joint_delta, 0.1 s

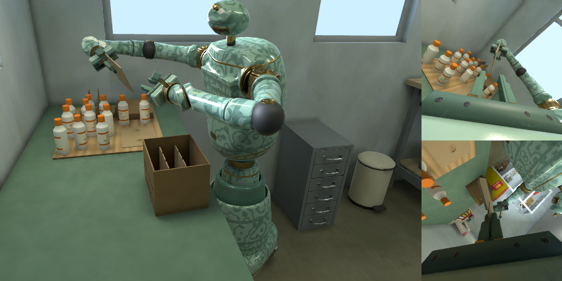R joints 103 51 -85 69 -58 116 -93, 520 -220 297, -33 89 -32, -87 -15 47, 2. L joints 102 64 -94 134 111 1 8, 452 55 302, 35 -94 -2, -80 -31 51, 28. Torso joints 261. Base. Camera 719 1154 617, -39 -82 -43, -91 41 4

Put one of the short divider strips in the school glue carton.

R446473538502593438526498 L564453422485512565464500 B500500500
